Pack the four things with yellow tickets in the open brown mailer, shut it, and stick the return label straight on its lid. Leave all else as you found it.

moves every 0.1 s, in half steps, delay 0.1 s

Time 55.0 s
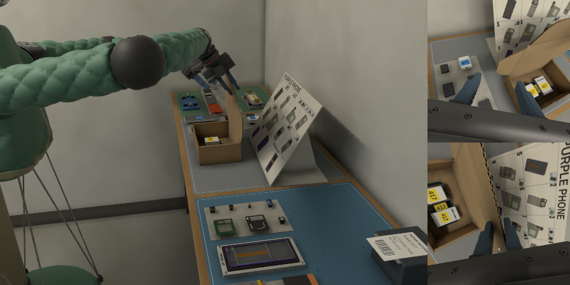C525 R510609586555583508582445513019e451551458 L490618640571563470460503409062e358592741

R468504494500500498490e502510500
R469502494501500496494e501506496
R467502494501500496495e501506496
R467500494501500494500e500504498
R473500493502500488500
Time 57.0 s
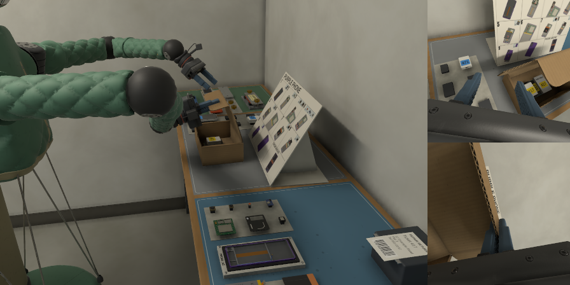C525 R497618584595471515471404496003e456570465 L490619640571563470460503409062e358592741

R499502496502502480500e505550507
R499500496501502494511
R503494496498502512500
R503490496495500528527
R505484495494500544500e492480468
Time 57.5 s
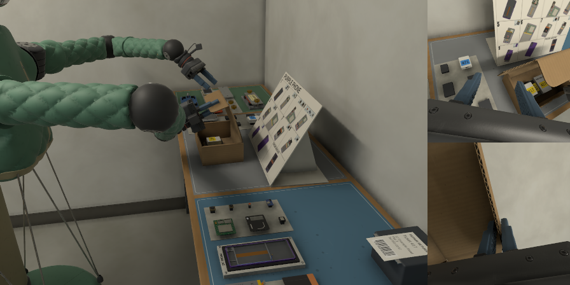C525 R497618584593465514465406495021e456579465 L490619640571563470460503409062e358591741

R508480491492500557513e489466459
R508478491490500565500e487456457
R506478489490500567512e486456463
R504476489490500567500e486454465
R499476486491500561504e487454473 L498496498
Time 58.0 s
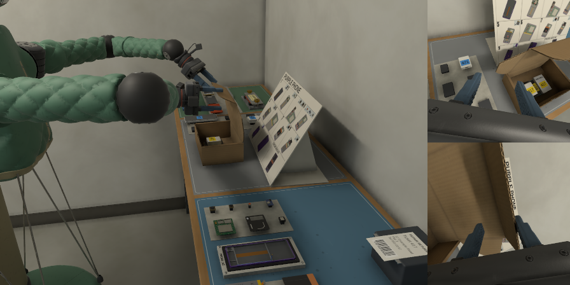C525 R499614582597517514517401503056e453570454 L490619640571563470460503409062e358591741

R491476472494500548500
R482476452496500532500
R476478431501500516500
R474480418508502510500
R483492424520508514500e468520427
